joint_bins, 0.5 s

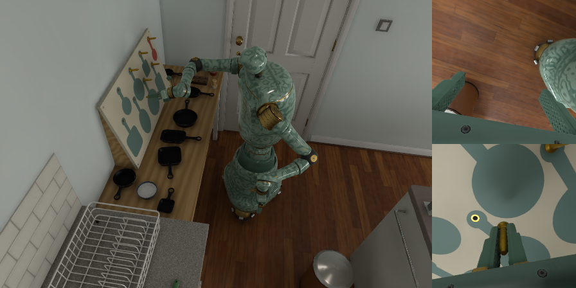R joints 95 25 -86 96 55 -115 -24, 680 -154 1062, 87 -34 -36, -48 -74 -46, 11. L joints -42 25 34 124 72 -99 5, 159 457 696, 2 -1 -100, -24 -97 0, 110. Torso joints 271. Base. Camera 665 1318 2218, -18 -65 -73, -98 22 4

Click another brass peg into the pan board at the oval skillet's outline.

134 97 121 81 102 150 118 0 128 128 128 128 128 128 128 255 128 128 128 128
